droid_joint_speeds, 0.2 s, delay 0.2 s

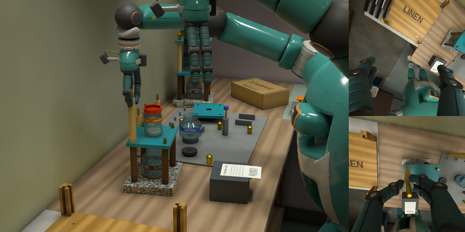R joints 119 49 -88 59 -71 97 -39, 594 -191 285, 1 -3 -100, -29 -96 2, 9, tips 0 -13 145, 12 13 146, -12 14 146. L joints 138 56 -85 62 -60 115 -48, 491 187 468, 0 0 -100, 0 -100 0, 126, tips 0 75 145, 12 -74 147, -12 -74 147. Torso joints 461. Base. Camera 671 1088 703, -14 -93 -34, -99 16 -1

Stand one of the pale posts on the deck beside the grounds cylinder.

[0.00, 0.00, 0.00, 0.00, 0.00, 0.01, 0.00, 0.95, 0.000, -0.105, 0.052, 0.000, 0.083, 0.034, 0.000, 0.095, 0.040, 0.00, 0.00, 0.00, 0.01, 0.00, 0.00, 0.00, 0.00, 0.000, 0.000, 0.000, 0.000, 0.000, 0.000, 0.000, 0.000, 0.000, 0.001, 0.000, 0.000, 0.00]
